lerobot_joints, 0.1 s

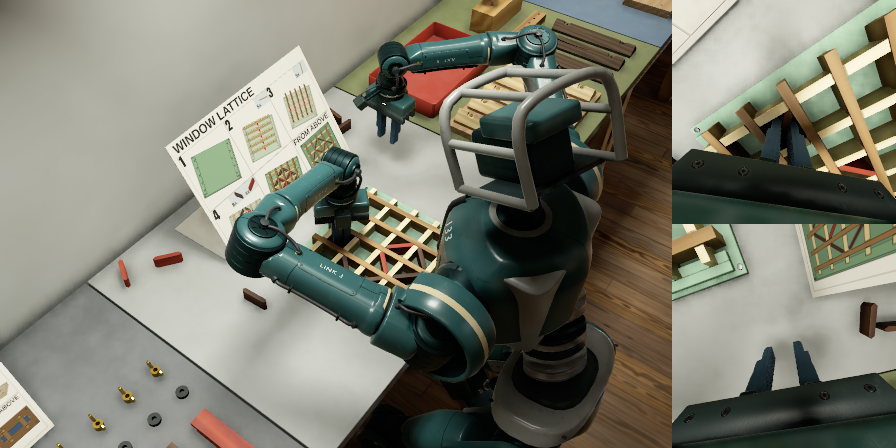R joints 114 54 -111 100 -77 86 -42, 467 -279 78, 1 1 -100, 100 -9 1, 27. L joints 109 17 -107 106 -75 76 38, 385 17 36, 0 1 -100, -72 -69 0, 10. Torso joints 249. Base. Camera -211 802 1161, 41 -53 -74, -80 -60 -1
{"right_j1.pos": 114.3, "right_j2.pos": 54.3, "right_j3.pos": -110.9, "right_j4.pos": 100.2, "right_j5.pos": -76.7, "right_j6.pos": 86.1, "right_j7.pos": -42.1, "right_grip.pos": 25, "left_j1.pos": 108.8, "left_j2.pos": 17.3, "left_j3.pos": -106.5, "left_j4.pos": 106.2, "left_j5.pos": -75.2, "left_j6.pos": 75.5, "left_j7.pos": 38.1, "left_grip.pos": 9, "t1.pos": 249.0, "forward.pos": 0.0, "left.pos": 0.0, "turn_left.pos": 0.0}

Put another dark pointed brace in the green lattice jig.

{"right_j1.pos": 113.8, "right_j2.pos": 55.2, "right_j3.pos": -110.5, "right_j4.pos": 100.3, "right_j5.pos": -80.2, "right_j6.pos": 82.6, "right_j7.pos": -42.3, "right_grip.pos": 25, "left_j1.pos": 108.8, "left_j2.pos": 17.3, "left_j3.pos": -106.6, "left_j4.pos": 106.3, "left_j5.pos": -75.3, "left_j6.pos": 75.4, "left_j7.pos": 38.2, "left_grip.pos": 22, "t1.pos": 248.8, "forward.pos": -0.2, "left.pos": 0.0, "turn_left.pos": 0.0}
